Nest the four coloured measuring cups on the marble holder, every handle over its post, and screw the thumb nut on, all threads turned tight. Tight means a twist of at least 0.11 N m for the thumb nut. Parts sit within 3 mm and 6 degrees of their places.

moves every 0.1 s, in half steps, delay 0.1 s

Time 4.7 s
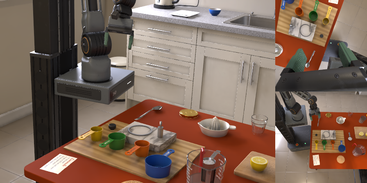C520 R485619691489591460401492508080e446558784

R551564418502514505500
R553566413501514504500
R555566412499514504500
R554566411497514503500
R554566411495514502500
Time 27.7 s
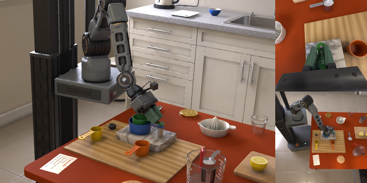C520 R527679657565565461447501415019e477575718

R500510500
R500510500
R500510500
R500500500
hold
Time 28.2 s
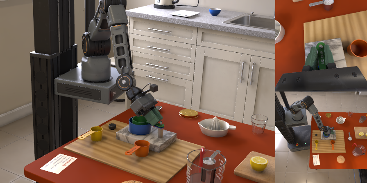C520 R527680657565565461447501415019e477576717

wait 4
R500498500
hold
R500498500
hold
hold
R500500500500500500533
hold
R500498500
hold
hold
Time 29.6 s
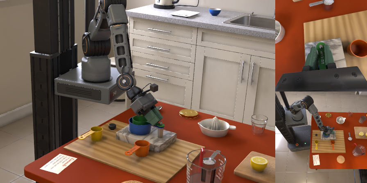C520 R527680657565565461447501415019e477576717

hold
hold
hold
hold
hold
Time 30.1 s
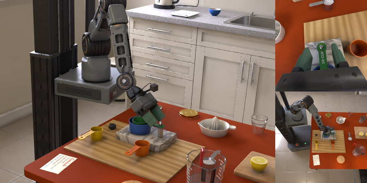C520 R527680657565565461447501415052e477576717

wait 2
R500494500
R498486499502504501500
R496478494506512502500
R493476489511520506500
R489480477512528507500
R482490468512534507500
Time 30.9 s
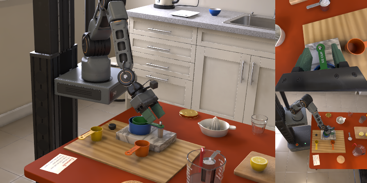C520 R526676655560568459441503420052e476573721

R475502457514540509500
R471510451513544511500
R470516449511546510500
R471518451509544510500
R476514455505540508500
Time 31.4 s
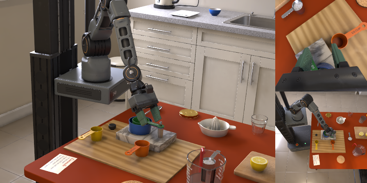C520 R519677644537578449415506447052e478574720

R478510460502536507500
R478508462500536506500
R475510457495540507500
R473512452494546506500
R470512449492550505500
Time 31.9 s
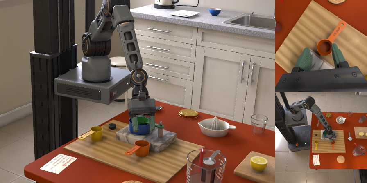C520 R513680633512581442402500480052e481580715

R470512449489550507500
R472514449485548505500
R472514454482546504500
R474514461482544504500
R481514470482540502500
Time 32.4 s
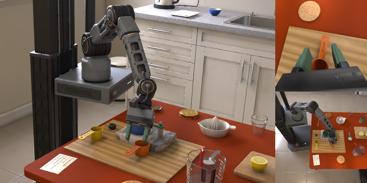C520 R505684619480573435403496525052e486591708

R487512483483536500500
R492508493487530502500
R496504499491516501500
hold
hold
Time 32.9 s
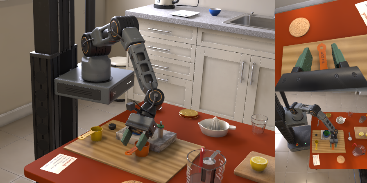C520 R502686615460564434415500552052e490600704

R500500500
R500502500502500501461
R500514500
R499522497
R499518497
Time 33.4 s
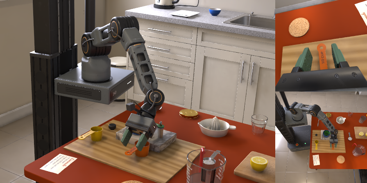C520 R502687615460564435415500552052e490601704

R500506500
hold
hold
hold
hold
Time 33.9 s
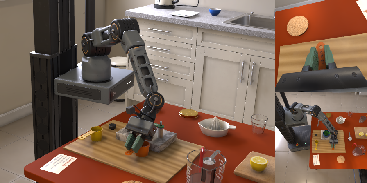C520 R502690615460565435415500552019e491602703

R500500500499500502494
hold
R500500500500500500500
hold
R500492500
R500482500502496501500
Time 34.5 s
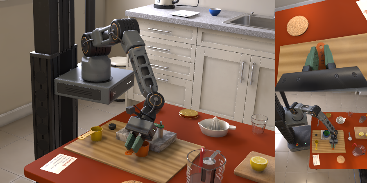C520 R502690615460564435415500552019e491602703

R503468503506484500500
R506458506509472499500
R510446512510464497500
R514438520511458498500
R520434526511454498500
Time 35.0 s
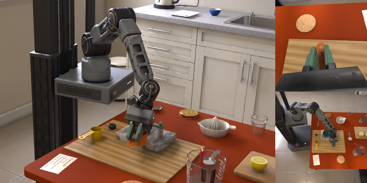C520 R503679617476569432405498532019e487592707

R523438532509450499500
R525444537505448498500
R527454542504446495500
R533468550504446495500
R536482558503444497500
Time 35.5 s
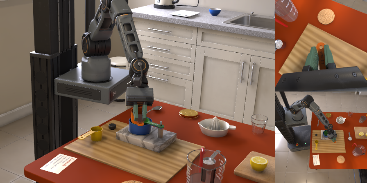C520 R510664627510573432401499485019e478575719

R538494565501444496500
R539500567499446496500
R539506569496448492500
R539510569495450492500
R534518565492452493500
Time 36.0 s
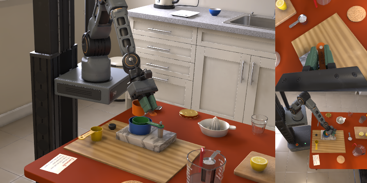C520 R520663644544571445420502440019e474568726

R532524558491456495500
R525532543491462495500
R517540530493468495500
R509540516497480497500
R504538508499492497500
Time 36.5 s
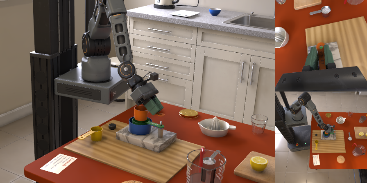C520 R527670656564565459446500416019e474570724

R501528503
R500518500
hold
R500502500
hold
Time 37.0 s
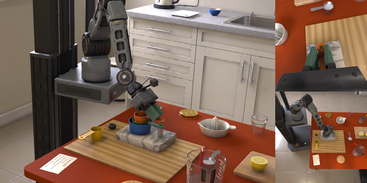C520 R527675657565564460447500415019e476573720

hold
R498500499
R498502499502498501500
R498504499
R498506499
R500508500
R500508500
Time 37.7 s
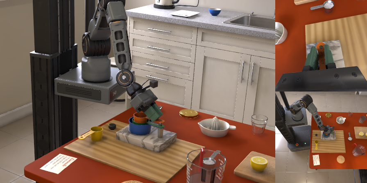C520 R527676657566565461448501415019e476574719

R500508500
R500508500
R500510500
R500510500
R500510500
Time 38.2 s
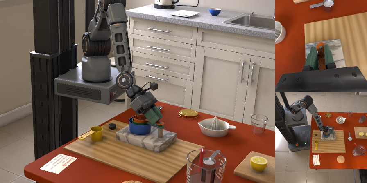C520 R527679657565565461448501415019e476575718

R500508500
R500500500
hold
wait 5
R500498500
hold
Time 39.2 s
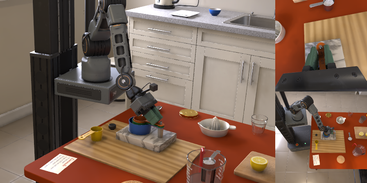C520 R527680656565565461448501415019e477576717

R500498500
hold
hold
R500500500500500500534
hold
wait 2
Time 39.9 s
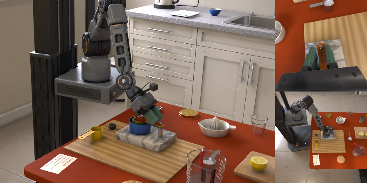C520 R527679656565565461448501415028e477576717

hold
hold
R500498500
hold
R500500500
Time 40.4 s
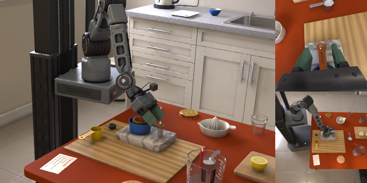C520 R527679656565565461448501415053e477576718

hold
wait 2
R500492500502500501500
R498486499504504501500
R488478498509512505500
R478478496514522507500
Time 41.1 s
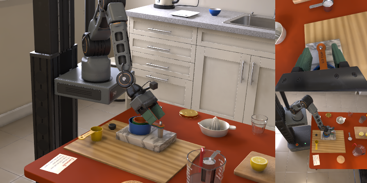C520 R526677656564566461446502416053e476575719

R460480492517534511500
R443490488519540513500
R426502486520546516500
R414514484518550515500
R411516482514554516500
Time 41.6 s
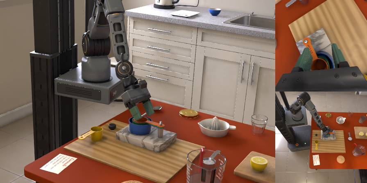C520 R512675654541579454420507440053e473569725

R412516483512554515500
R431512486507544511500
R449508488502532507500
R458508491500526506500
R458508493497526508500
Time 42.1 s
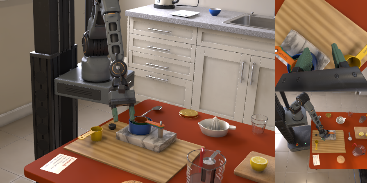C520 R493678650514585450403502476053e470569724

R447508489495534507500
R429510485491546507500
R414512484487552508500
R411512482483552507500
R414514484481550506500
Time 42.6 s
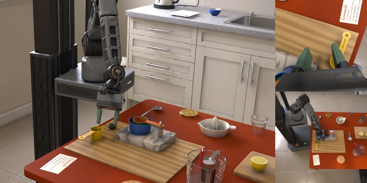C520 R475681646488581443401495514053e469570722

R418516485480548503500
R432518488480542503500
R448518492480536501500
R470518495485524501500
R486514497489512500500
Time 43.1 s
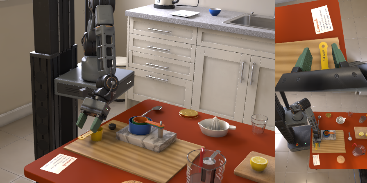C520 R458685643463570439413499550053e467576715

R496510499
hold
hold
R501502503500500500460
R502512501
R501522498500498500500
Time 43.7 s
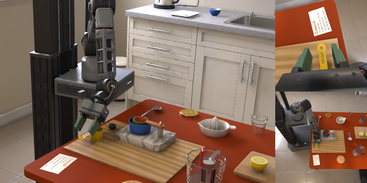C520 R457687643461568438415500553053e468578712

R501518498
hold
hold
hold
hold
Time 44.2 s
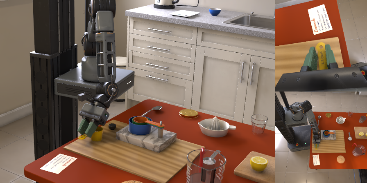C520 R457690642462568437415500552020e468580710

hold
hold
R500494500502500501500
R500484500504496501500
R510472502506488500500
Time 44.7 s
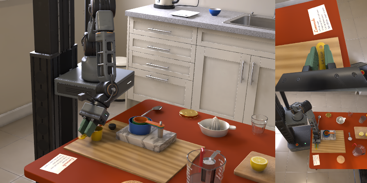C520 R457689642462568438414499552019e468580710

R522464504510480502500
R542460507515470501500
R560460511516462502500
R577464515515456499500
R588468517516452497500
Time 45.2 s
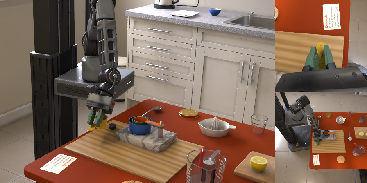C520 R467679645477575438404494528019e467572719

R592470516514450497500
R594470517510448495500
R596470518506446494500
R595468520505444493500
R591468518503444492500
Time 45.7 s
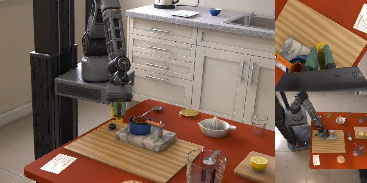C520 R492671649509581442402496480019e469566728

R591468518499446491500
R592468516495446490500
R594468517490446488500
R586472516486448486500
R576482515486450486500
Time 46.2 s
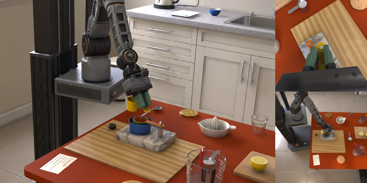C520 R516663654542577452423501436019e471564732

R553502511489456490500
R533520508491466490500
R518536504494478494500
R506546500497490497500
R500546500
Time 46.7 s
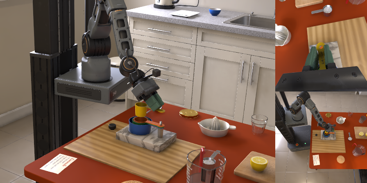C520 R527667657562569462447500415019e474568727

R497540501
R499530502
R500520500
R500510500
hold
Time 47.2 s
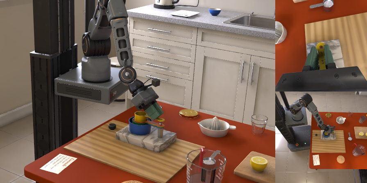C520 R527675657562568462447500415019e476573721

hold
hold
R498502499502500501500
R498506499504500501500
R500508500
R500510500
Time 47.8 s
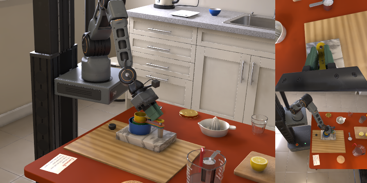C520 R527676656562569463447501415019e476573721

R500510500
R500510500
R500510500
R500510500
R500510500
